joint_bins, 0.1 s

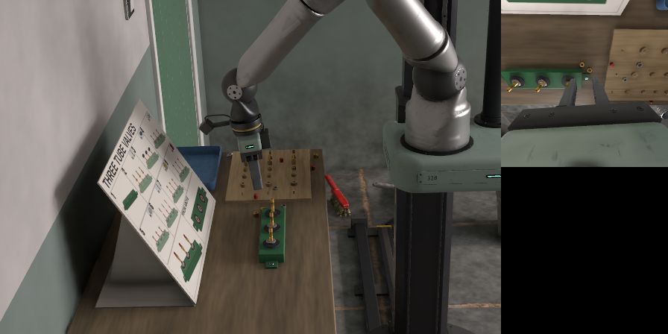R joints 40 36 -41 116 34 47 -18, 170 -410 87, 0 11 -99, -100 -10 -1, 29. Torso joints 521. Base. Camera 1824 -294 893, -90 -7 -42, -5 100 -6

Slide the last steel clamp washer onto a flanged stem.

140 133 129 123 127 134 121 67 128 128 128 128
